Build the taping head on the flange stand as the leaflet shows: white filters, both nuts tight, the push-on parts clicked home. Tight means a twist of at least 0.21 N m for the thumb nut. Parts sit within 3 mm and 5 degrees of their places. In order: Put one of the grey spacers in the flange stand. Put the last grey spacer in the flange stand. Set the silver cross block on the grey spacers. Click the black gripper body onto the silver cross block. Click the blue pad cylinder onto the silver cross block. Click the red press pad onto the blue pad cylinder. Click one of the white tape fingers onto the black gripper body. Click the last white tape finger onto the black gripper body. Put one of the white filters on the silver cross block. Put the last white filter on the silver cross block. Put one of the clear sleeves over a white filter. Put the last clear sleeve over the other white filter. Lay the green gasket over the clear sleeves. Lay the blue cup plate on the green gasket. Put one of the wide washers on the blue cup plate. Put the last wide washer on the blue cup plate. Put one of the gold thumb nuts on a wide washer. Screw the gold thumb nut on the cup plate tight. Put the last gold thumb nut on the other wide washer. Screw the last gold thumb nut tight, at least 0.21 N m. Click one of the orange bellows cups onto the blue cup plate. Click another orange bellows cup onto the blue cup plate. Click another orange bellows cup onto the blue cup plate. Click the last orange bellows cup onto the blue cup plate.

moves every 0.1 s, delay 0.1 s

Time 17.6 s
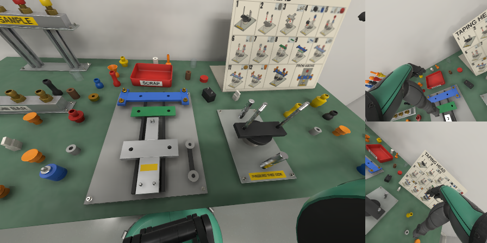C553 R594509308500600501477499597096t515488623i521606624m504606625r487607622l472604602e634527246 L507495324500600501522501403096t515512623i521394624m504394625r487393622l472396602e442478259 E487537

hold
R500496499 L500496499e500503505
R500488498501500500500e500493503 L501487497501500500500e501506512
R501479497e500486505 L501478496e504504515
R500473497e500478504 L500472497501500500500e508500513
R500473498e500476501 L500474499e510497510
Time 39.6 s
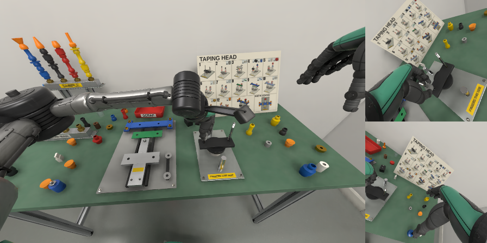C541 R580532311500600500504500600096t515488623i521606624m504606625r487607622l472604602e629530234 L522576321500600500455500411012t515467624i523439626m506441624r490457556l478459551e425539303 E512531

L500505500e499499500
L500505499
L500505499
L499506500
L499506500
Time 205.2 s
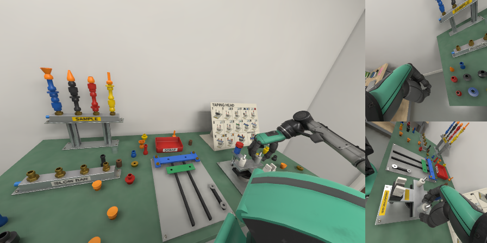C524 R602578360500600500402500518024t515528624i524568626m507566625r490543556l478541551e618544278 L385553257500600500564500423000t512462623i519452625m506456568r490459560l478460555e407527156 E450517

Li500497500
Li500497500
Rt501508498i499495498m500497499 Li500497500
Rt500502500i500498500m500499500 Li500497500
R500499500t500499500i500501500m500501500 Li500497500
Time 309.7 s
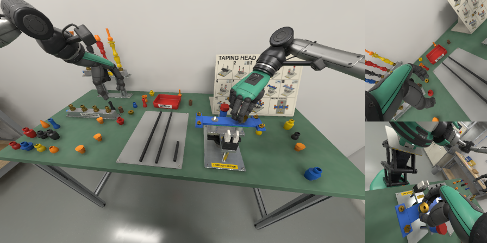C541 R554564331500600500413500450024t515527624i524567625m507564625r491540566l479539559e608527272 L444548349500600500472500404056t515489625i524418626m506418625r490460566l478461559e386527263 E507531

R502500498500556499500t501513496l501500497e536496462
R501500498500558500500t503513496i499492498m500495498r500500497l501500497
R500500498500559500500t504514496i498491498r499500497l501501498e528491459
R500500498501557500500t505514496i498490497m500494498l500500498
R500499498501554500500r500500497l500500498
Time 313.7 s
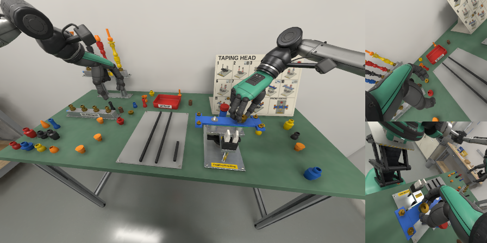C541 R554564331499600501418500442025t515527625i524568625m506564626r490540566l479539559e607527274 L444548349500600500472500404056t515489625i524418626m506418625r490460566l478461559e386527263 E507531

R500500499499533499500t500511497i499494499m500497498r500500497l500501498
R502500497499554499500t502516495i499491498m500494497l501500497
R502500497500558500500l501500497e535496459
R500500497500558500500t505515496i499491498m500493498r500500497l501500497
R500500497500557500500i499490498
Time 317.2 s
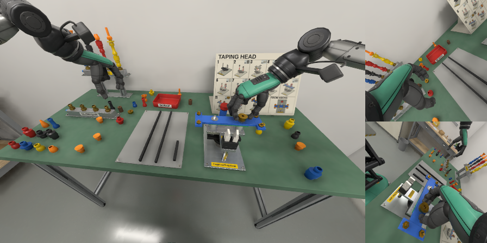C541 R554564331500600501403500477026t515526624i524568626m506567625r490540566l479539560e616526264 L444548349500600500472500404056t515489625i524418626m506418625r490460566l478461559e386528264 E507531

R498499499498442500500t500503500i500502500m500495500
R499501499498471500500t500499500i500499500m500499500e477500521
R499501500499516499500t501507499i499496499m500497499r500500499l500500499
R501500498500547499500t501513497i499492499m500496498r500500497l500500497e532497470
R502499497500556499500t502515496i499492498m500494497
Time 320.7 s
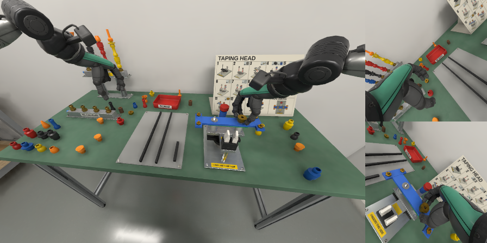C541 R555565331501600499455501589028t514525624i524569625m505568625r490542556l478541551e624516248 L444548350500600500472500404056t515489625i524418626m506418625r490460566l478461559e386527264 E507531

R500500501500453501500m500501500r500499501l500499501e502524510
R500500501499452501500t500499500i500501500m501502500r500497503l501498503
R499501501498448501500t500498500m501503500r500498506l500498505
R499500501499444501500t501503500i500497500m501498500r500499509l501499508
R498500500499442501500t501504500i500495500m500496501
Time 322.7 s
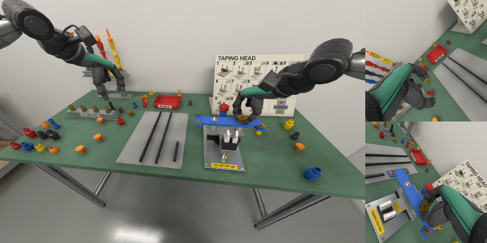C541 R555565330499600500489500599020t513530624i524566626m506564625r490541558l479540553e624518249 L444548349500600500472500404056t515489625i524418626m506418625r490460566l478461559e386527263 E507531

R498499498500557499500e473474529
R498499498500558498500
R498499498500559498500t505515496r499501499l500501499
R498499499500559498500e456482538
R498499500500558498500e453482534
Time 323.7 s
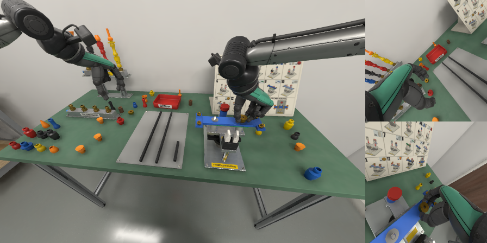C541 R554565330500600499586500552023t515528624i524568626m505564624r490542556l478542551e601500267 L444548349500600500472500404056t515489625i524418626m506418625r490460566l478461559e386527263 E507531

R501499500500443500500t500498500i500501500m500502500e543512466
R500500500500442500500t500497500i500502500m500503500
R500500501500443500500t500496500i500503500m500504500e538523466
R501500501500444501500t500497500
R501500500500446501500r500499502l500499501
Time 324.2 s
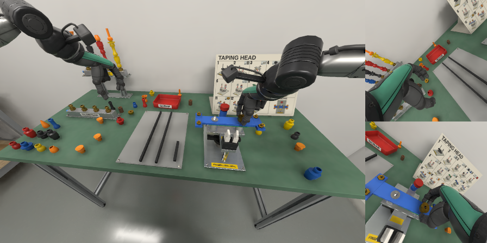C541 R555565330501600499489501599032t515524624i524572626m505569625r490542556l478542551e620510251 L444548350500600500472500404056t515489625i524418626m506418625r490460566l478461559e386527264 E507531

R501500501500450501500i500500499r500498503
R501500502500452501500m501501500r500499506l501498505
R500500502499452501500t500499500r500499504l501499503
R500500501499452501500i500499500l500500504e499523515
R499500501499450501500r500500502l500499504
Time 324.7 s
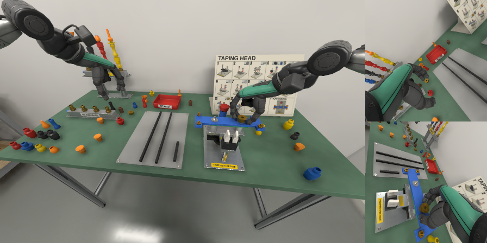C541 R555564331501600501417501555033t515523624i524571625m506571625r490540562l478540555e624520250 L444548349500600500472500404056t515489625i524418626m506418625r490460566l478461559e386527263 E507531

R500502501498446501500i499500500m500501500r500500505
R499499501498443501500t500504500i500496500m500496501l501499503
R498500500498442501500m500496501l501500502
R497500499499442501500t500504500i500496500e463503543
R497500499498442501500t500503500i500495500m500495500
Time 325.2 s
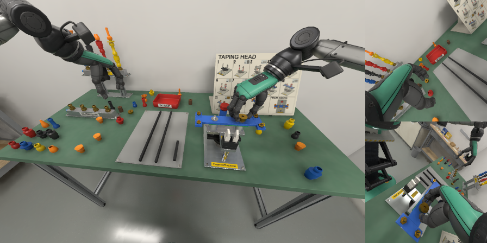C541 R554564331500600501406500467026t515526624i524567625m506567626r490540566l479539560e612526268 L444547349500600500472500404056t515489625i524418626m506418625r490460566l478461559e386527263 E507531

R498499499498471500500t500499500m500495500
R500501499499516499500t500501500i499500500m500499500e510498491
R502501499500547498500t500509498i499498499m500498498r500500498l500500499
R503500498500556499500t501516496i499496498m500496497r500500497l500500497
R501499498500558500500t503517495i499493498m500494497l501500497e532494459
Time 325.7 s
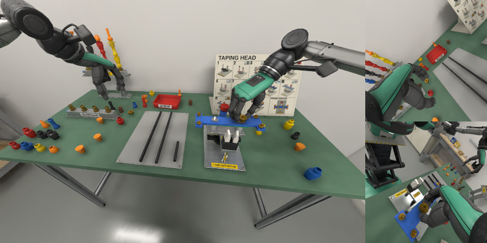C541 R554565332501600500400501492022t513528624i524566625m506564625r490540565l479539559e616526264 L444548349500600500472500404056t515489625i524418626m506418625r490460566l478461559e386527264 E507531

R500499498500558500500t504514496i499492498m500493497r500500497
R500499497501556500500t504514496i499491498m499492497r500500497l501501497
R499499497501553501500e512490473
R499499497501551501500r500500497
R499499497500551500500t504515496m500493498r500501497l500500498
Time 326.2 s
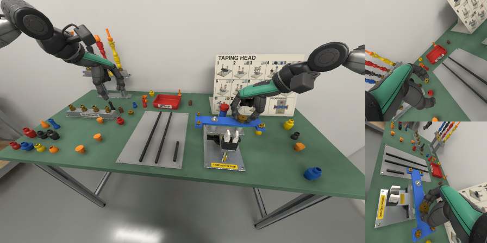C541 R555565331500600500445500584020t513529624i524566625m505564625r490540560l479540554e625522248 L444548350500600500472500404056t515489625i524418626m506418625r490460566l478461559e386527263 E507531

R499499497500552499500
R498499498500554499500t505514496r500501497l500500498e487479514
R498499498501556499500
R498499498501558499500e470474532
R498499498500559499500i498490497m500492497r500501499l500501499
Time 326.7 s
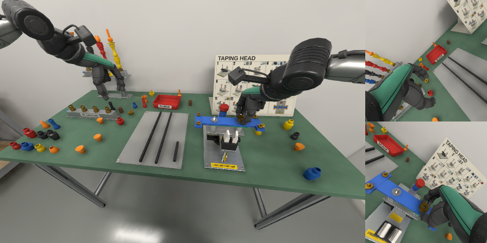C541 R555566330499600500540501592020t515529624i524566625m506564625r490541557l479540552e618512256 L444548350500600500472500404056t515489625i524418626m506418625r490460566l478461559e386527264 E507531

R498498499500559498500e457478538
R498498499500558498500
R498499499500558498500t502514496m500493497r499501499l500501499e452481530
R498498500500555498500e451477522
R499497500500536498500
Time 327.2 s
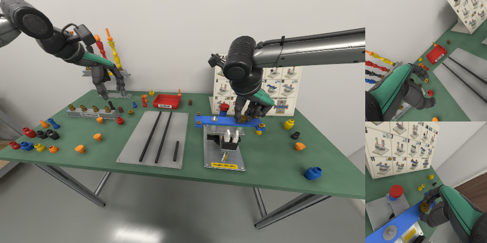C541 R554565330499600500598501517020t515529624i523566625m506563625r490543556l478542551e596502272 L444548349500600500472500404056t515489625i524418626m506418625r490460566l478461559e386527264 E507531

R499498500
R500498500
Rt502513497i499491498m500495498
Rt502511497i499492498
Rt502510498i499493499m500496499
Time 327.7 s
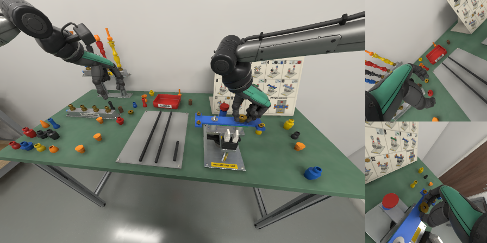C541 R554565330500600500599500512021t515529624i523566625m506563625r489543556l478542551e592501273 L444548349500600500472500404056t515489625i524418626m506418625r490460566l478461559e386527263 E507531

R500497500i499493498
hold
R500497500500501500500
Rt502511497
Rt502513496i499492498m500495498
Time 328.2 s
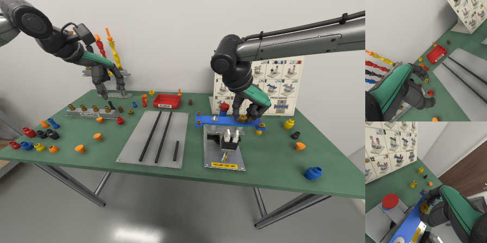C541 R554565330500600499599500512021t515528624i523566625m506563625r489543556l478542551e592501273 L444548349500600500472500404056t515489625i524418626m506418625r490460566l478461559e386527263 E507531

Rt502515495m500494497
R500498500500489500500t501508498i500496499m500497499e505495494
R500498500500469500500t500499500i499500500m499500500
R501498500500454501500i500501500m500501500
R501499499500449501500t500498500i500502500m500502500e538504472
R501500500500448501500t500497500i500502500m501503500
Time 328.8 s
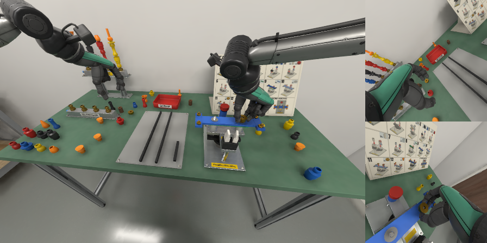C541 R554565330500600499578500563025t515527624i523568626m506564625r489543556l478542551e603501265 L444548349500600500472500404056t515489625i524418626m506418625r490460566l478461559e386527264 E507531

R500500500500448501500t500497500i500502500m500503500
R500500500500448501500t500496500i500504500m500507500r500500503l500499503e537520468
R500500500500449501500i500502500m500505500r500499504
R500500500500449501500r500498507l501498506
R501501500500450501500l501499503e520523480
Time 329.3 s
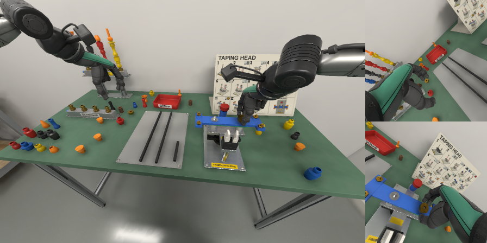C541 R554564330500600500504500600034t515523624i523572626m506571626r490542559l478541553e621511250 L444548349500600500472500404056t515489625i524418626m506418625r490460566l478461559e386527264 E507531

R501501501500451501500r500500504l501498503
R500501501499452501500r500500502l501499503
R500500501499453501500r500500502
R500500501499451501500
R500501501499449501500r500500501l500500501e490510523
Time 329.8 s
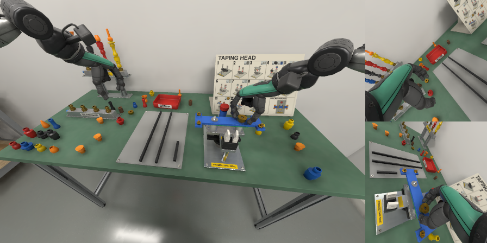C541 R555564331502600501420501560034t515522624i523571626m506572626r490541565l479539559e624520250 L444548349500600500472500404056t515489625i524418626m506418625r490460566l478461559e386527264 E507531

R499501501498448502500
R498500501498448502500
R498500500498448501500e473505537
R498500499499448500500t500504500i500495500m500496500
R498499499499448500500t500505500i500493500m500495500
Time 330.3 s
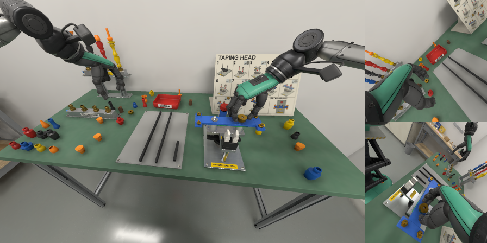C541 R554564331500600501404501471033t515523624i523571626m506571626r490541565l478539559e612523267 L444548349500600500472500404056t515489625i524418626m506418625r490460566l478461559e386527263 E507531

R498499499498454500500m500495500e464500532
R498500499498473500500t500504500m500494499
Rt500499500i500497499m500499500
Rt500507498i500494498m500497498l500501499
Rt501514496i499491497m500496498r500500497l501501498
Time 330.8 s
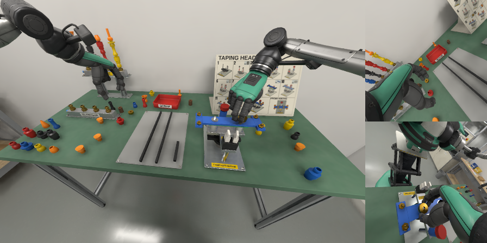C541 R554565331500600500425500434025t515525624i524566626m506565625r490541565l478539559e603523276 L444548349500600500472500404056t515489625i524418626m506418625r490460566l478461559e386527264 E507531

R500500500500499500500t501518495i499491497m500494497l501501497
R500499500500500500500
R500500500500515499500i499491498m499494498r500500497l501500498
R500501500500535499500l500500498
R501501500500548500500r500500497l500500498e534497468
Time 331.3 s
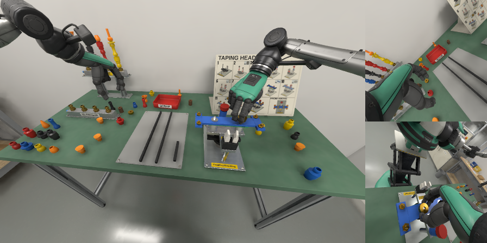C541 R554565331501600500412501453021t514528624i525565625m506563624r490541561l479540555e608524272 L444548349500600500472500404056t515489625i524418626m506418625r490460566l478461559e386527263 E507531

R501501500501551500500t503516496m500496499r500501497l500500498
R501501500501551500500
R501501500501551500500t505515496i497490497r500501497l500501498e526495464
R500501499500542501500
R500501499500528501500
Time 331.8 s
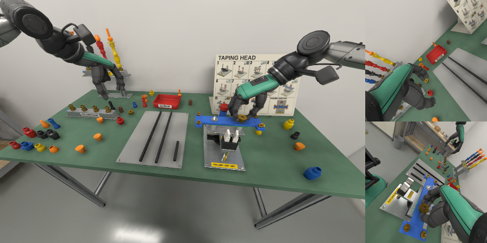C541 R555565332500600500407500538021t513528624i524565626m506563624r490542557l478540552e622521255 L444548350500600500472500404056t515489625i524418626m506418625r490460566l478461559e386527264 E507531

R500501500500520500500t506513497i498491498m500496499r500501498l500501499
R500501500500517499500t507515496i498490497l500501499e504495490
R500501499500517499500m500496498r500501499
R500500499500517500500
R500500498500524499500
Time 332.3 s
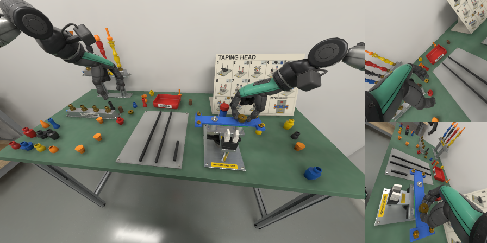C541 R555564331500600500423500564020t513528624i524564625m506562624r490543556l478542551e624519249 L444548349500600500472500404056t515489625i524418626m506418625r490460566l478461559e386527263 E507531

R500501498500536499500e499484492
R500500498500539499500
R499500498500530499500
R499500499500521499500t508515496
R500500499500517499500
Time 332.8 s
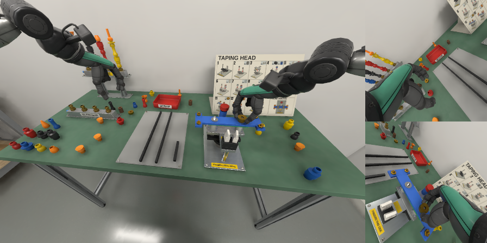C541 R555565331499600500469500595020t512529623i524564625m506563624r490543556l478542551e623513247 L444548349500600500472500404056t515489625i524418626m506418625r490460566l478461559e386527264 E507531

R500500499500517499500
R500500499500517499500
R500500499499517499500t510515496
R500500499499517499500
R500500499500517499500e490488508
